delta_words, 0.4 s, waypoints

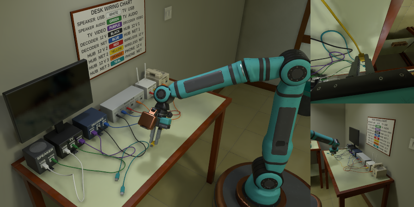R -7 835 976, -22 85 -49, 90 -1 -43, 15. Base. Camera 915, 0 54 84, 100 0 0

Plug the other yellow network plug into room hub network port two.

R right 7 up 72 away 50 cw 21 close 15 B500500500
